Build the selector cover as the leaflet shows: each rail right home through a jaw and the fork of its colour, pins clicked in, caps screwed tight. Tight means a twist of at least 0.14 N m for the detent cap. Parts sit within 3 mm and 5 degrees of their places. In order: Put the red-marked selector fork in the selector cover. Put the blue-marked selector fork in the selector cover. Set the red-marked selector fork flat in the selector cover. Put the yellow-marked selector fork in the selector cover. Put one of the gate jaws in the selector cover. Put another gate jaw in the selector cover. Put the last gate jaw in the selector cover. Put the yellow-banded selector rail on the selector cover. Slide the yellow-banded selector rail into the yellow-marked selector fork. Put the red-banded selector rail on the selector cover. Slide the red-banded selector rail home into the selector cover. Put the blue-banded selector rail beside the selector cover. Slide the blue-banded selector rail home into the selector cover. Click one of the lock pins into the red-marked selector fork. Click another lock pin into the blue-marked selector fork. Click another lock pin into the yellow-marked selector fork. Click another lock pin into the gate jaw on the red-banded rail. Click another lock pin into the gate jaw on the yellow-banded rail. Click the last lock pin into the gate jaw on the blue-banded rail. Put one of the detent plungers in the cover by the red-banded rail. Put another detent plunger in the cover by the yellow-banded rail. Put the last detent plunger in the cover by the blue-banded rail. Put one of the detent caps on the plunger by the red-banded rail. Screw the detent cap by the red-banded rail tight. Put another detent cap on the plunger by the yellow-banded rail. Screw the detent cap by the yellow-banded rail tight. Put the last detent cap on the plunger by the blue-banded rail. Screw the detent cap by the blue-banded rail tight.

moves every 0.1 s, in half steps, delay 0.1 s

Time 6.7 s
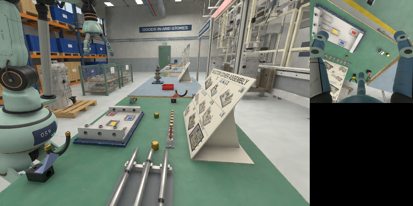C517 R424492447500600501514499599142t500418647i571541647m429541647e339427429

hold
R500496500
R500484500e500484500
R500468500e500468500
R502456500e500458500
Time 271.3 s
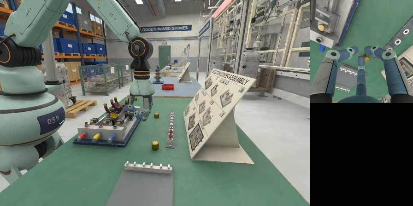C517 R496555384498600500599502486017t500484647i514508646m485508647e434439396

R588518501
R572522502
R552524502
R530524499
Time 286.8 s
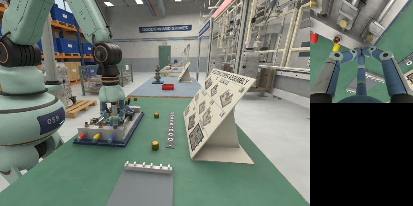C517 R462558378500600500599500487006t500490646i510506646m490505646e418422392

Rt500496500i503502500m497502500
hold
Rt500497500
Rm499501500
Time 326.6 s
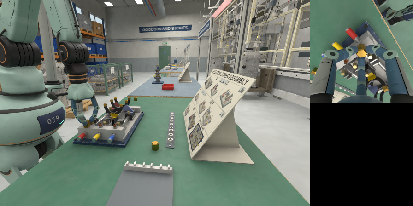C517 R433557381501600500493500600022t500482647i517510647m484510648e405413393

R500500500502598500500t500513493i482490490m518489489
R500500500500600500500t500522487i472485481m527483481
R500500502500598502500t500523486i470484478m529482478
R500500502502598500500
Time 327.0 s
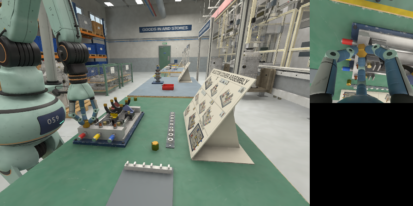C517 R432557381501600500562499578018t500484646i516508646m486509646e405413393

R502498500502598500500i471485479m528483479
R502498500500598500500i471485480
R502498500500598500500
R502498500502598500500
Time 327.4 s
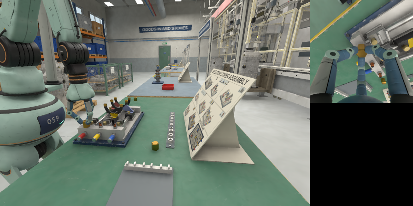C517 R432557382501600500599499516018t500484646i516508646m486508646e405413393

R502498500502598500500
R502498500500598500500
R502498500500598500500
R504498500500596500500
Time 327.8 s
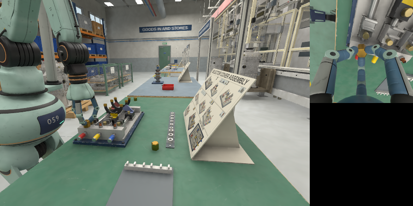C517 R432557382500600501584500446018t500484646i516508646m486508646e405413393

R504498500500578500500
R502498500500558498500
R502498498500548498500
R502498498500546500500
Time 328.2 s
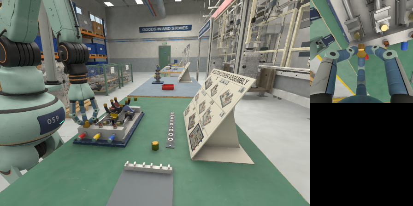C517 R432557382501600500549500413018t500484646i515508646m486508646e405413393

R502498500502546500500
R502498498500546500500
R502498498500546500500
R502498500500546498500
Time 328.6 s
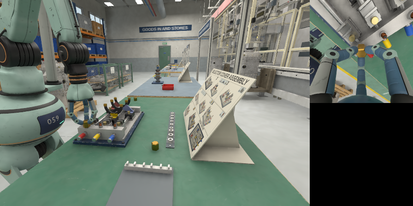C517 R432557382500600501516501401018t500484646i515508646m486508646e405413393

R502498498500546498500
R502498498500546500500
R504498498500546500500
R504498498500544500500
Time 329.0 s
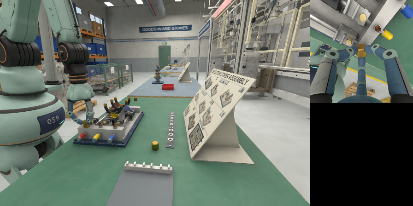C517 R432557382500600501482501402018t500483646i516507646m487510646e405413393

R504498498500534500500i470488480m526481479
R500500500500494500500
Ri469490480m525479480
hold
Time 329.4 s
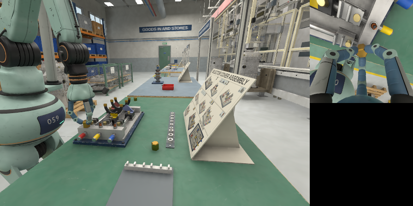C517 R432557382500600501476501403018t500484646i516507646m487509646e406413393

hold
hold
R500500500500510500500
R500500500500520500500
R500500500500524500500
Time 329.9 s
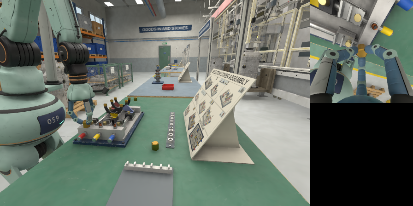C517 R432557382500600501472501404018t500484646i517507646m487509646e406413393

R500500498500524500500t500523486i468489480m524479480
R500500498500516500500
hold
Ri468491480m524478480
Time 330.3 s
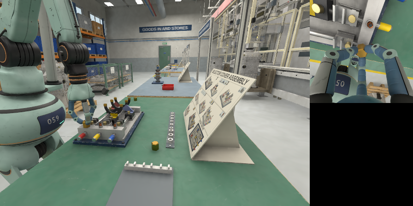C517 R432557382500600501460501408018t500484646i517507646m487510646e405413393

hold
Rt500518490i476490486m519483486
Rt500506497i491497496m507494496
Rt500499500i501500500m499501500
R502500500t500497500i502502500m497502500
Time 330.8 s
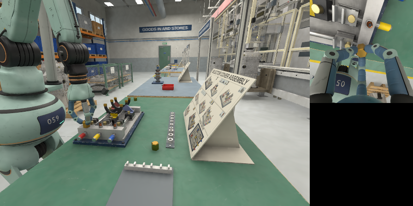C517 R432557382500600501460501408021t500482646i518507646m486510646e405413393

Rt500496500i504503500m496502500
Rt500494500i504505500m493503500
Ri502504500m494502500
Rm496501500
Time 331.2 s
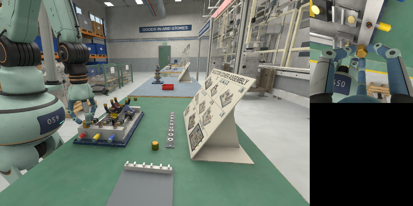C517 R432557382500600501460501409033t500476646i522511646m480513646e406413393

R500496500
R500478500
R500456504500496500500m500499500
R503436524500484500500
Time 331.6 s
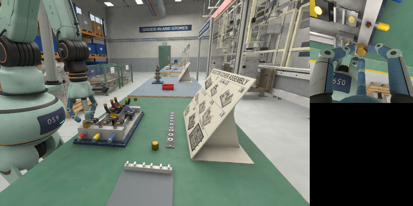C517 R432552382501600501461501408034t500475646i522512646m478513646e401410395

R510428550500468500500
R519444587500442500500
R524470617500420500500
R528490635500410502500
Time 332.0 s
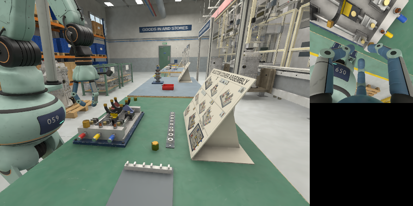C517 R436541400501600500500500400034t500475646i522512646m478512646e390404405

R529500637502410502500
R529504639502408500500
R529504637502408500500
R527504637502408500500
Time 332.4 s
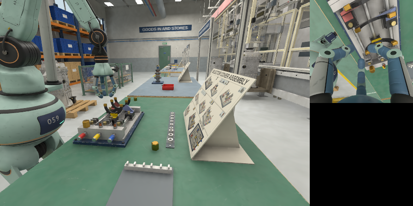C517 R442541429500600499563499423034t500475646i522512646m478512646e395406415

R527506637504408500500
R527506637504408502500
R529506639502408500500
R529506639502408500500
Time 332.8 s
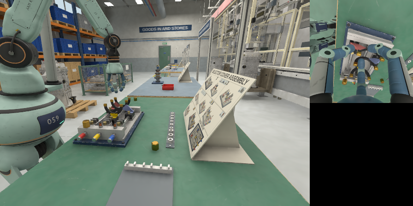C517 R448541458500600499598499480034t500475646i522512646m478512646e402411429

R527506639502408500500
R527506639502408500500
R529506639502408500500
R529506639502406500500
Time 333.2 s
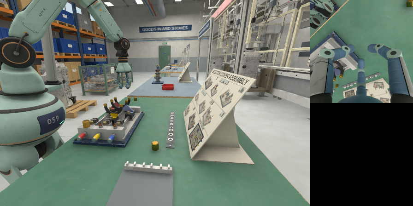C517 R453542488500600499588500547034t500475646i522512646m478512646e408421444

R529506637502408500500
R528512633500412500500
R526522627500416500500
R521546603502432500500
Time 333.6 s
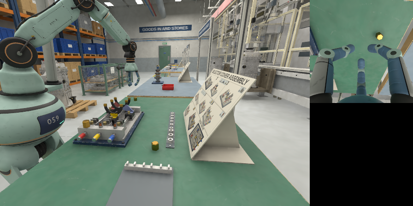C517 R459544517500600499540501592034t500475646i522512646m478512646e412436461

R516566575502450500500
R511572542502470500500
R505566518502486498500
R502552504502496498500
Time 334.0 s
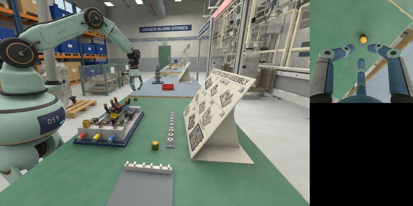C517 R461558528500600499515501599034t500475646i522512646m478512646e416450470

R500536500
R500520498
hold
R500502500
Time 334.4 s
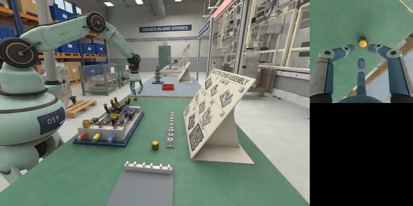C517 R461563528500600500515500599034t500475646i522512646m478512646e417453471

hold
R498502500t500496500i503502500m497502500
R492514502500506500500
R488528504500512500500
R492538502
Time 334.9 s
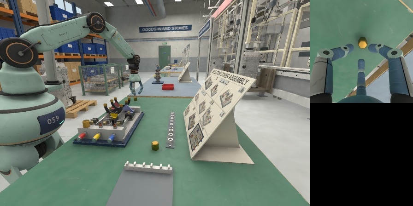C517 R460565528500600500518500598040t500471647i524513646m476514646e417454472

R498542500
R500534500i501501500
R500524500
R500510500
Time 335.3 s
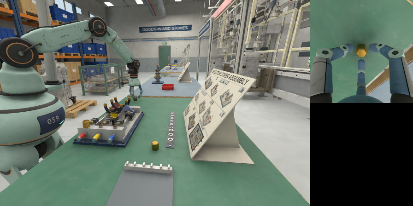C517 R460573529500600500520500598042t500471646i525514646m475514646e418458474

R500504500
hold
hold
Rt500505500i496498500m504498500
hold
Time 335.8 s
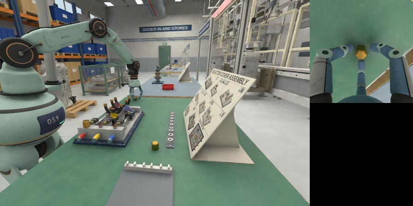C517 R460574529500600500520500598040t500472646i525514646m476514646e418459474

Rt500505500i496498500
Rt500505500i496498500m504498500
Rt500505500i496498500
Rt500505500i496498500m504498500
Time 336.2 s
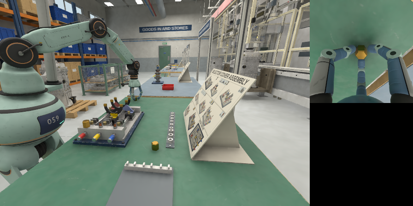C517 R460574529500600500520500598028t500479646i520512646m481511646e418459474

Rt500505500i496498500m504498500
Rt500505500i496497500m504498500
Rt500500499i496497500m504498500
Rt500505498i495497498m505496498
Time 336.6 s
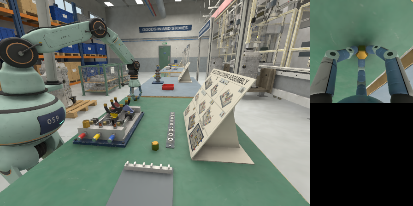C517 R460573529500600500520500598022t500482647i517510647m484510647e418459474

Rt500514493i484490490m516490490
Rt500523488i474485482m526485482
R500496500t500524486i472484479m528484479
R500478500
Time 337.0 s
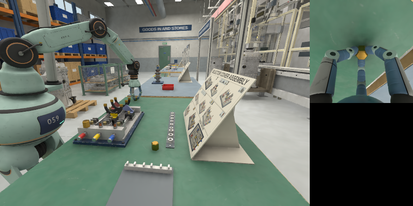C517 R460573529500600500520500598018t500484646i515509646m485509646e418459474

R500458498
R498430492i473484480
R499412480500496502500
R496408448500488502500
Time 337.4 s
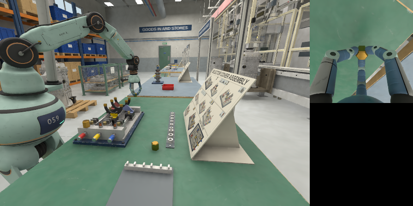C517 R459560527500600500519500598018t500485646i515509646m485509646e415449470

R493418412500482500500
R490442386500476500500
R488466372498474502500
R488478368498472502500
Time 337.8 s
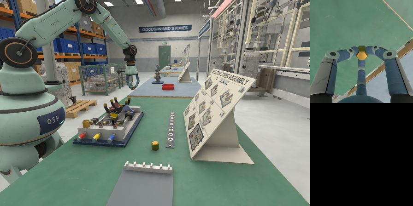C517 R457547504500600501503499600018t500485646i515509646m485509646e412430454

R488482368498472500500
R488482366498472500500
R488482366498472500500
R488482368498472500500
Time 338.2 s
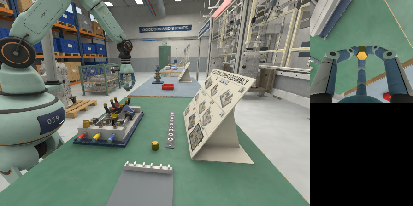C517 R455543475501600501482499598018t500485646i515509646m485509646e408418437

R488482368498472502500
R488482368498472502500
R488482368498472500500
R489482364498472500500
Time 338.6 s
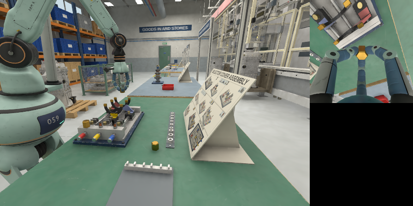C517 R453539446500600502462499592018t500485646i515509646m485509646e402410422

R488482368496474500500
R488482366496472500500
R488482368498472500500
R488482366498472500500t500522487m526483480
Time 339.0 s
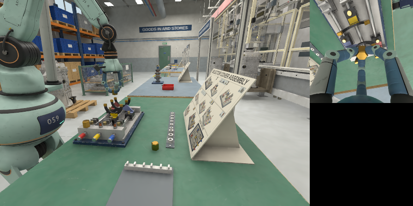C517 R450535418501600502444499583018t500485646i515509646m485509646e395406411

R489484364496472500500
R488492366496472502500
R488504378498474502500
R491532402498480500500
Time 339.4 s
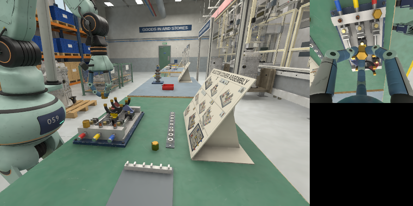C517 R448534390500600502428499569018t500484646i515509646m485509646e393405402

R494558430496486500500
R497568460496490500500
R501562482498496500500
R500550494
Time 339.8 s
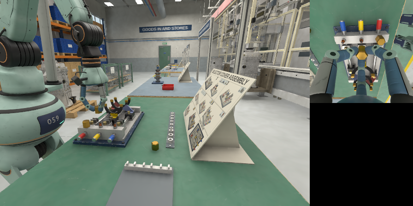C517 R447547380500600501423500564018t500484646i515509646m485509646e403411395

R500532498
R500516500
hold
hold
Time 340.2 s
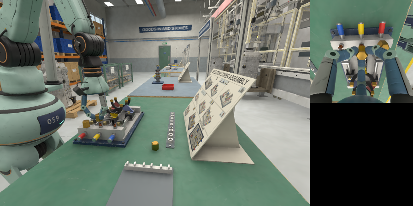C517 R447551379500600500423500564018t500484646i515509646m485509646e406413394

hold
R500502500
R500506500
R502510500
R502512500
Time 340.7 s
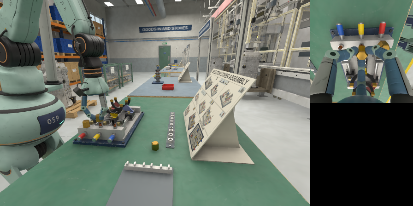C517 R447552379500600500423500564018t500484646i515509646m485509646e407414394

R500512500
R500510500
R500510500
R500510500
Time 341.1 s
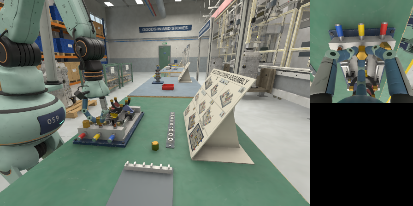C517 R447555379500600500423500564018t500484646i515509646m485509646e409415393

R500510500
R500510500
R500508500
hold
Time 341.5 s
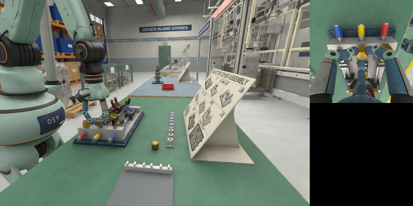C517 R447557379500600500423500564018t500485646i515509646m485509646e411417393

hold
hold
hold
R500500502500516500500
R500500504500534500500
